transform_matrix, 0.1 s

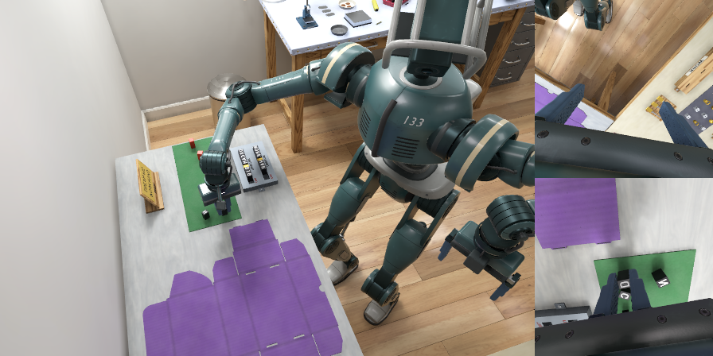R 501 -253 42, 0 0 -100, 95 -31 0, 17. L 292 356 240, 0 0 -100, 0 100 0, 110. Base. Camera 835 390 1031, -40 -50 -77, -75 66 -4
right matrix: 0.308 0.951 0.002 0.501 0.951 -0.308 -0.002 -0.253 -0.001 0.002 -1.000 0.042; gripper: 0.017
left matrix: -1.000 -0.001 0.000 0.292 -0.001 1.000 0.000 0.356 0.000 0.000 -1.000 0.240; gripper: 0.110
base: 0.000 0.000 0.000

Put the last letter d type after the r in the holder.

right matrix: 0.309 0.951 0.002 0.500 0.951 -0.309 -0.001 -0.252 -0.001 0.002 -1.000 0.069; gripper: 0.009
